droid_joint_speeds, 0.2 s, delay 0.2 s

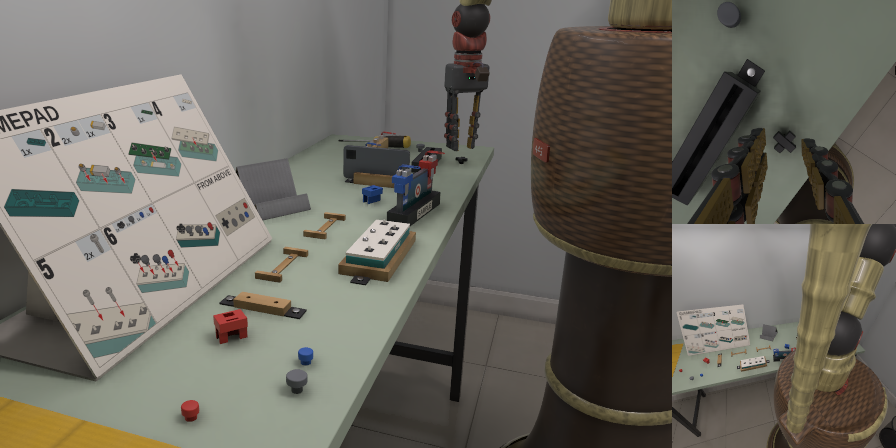R joints 71 34 44 85 0 17 6, 197 -491 57, 0 0 -100, -98 -21 0, 36. Torso joints 395. Base. Camera 587 939 382, -6 -94 -35, -100 6 0

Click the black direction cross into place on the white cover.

[-0.01, 0.12, 0.04, -0.07, -0.02, -0.09, -0.02, 0.73, 0.000, 0.000, 0.000, 0.00]
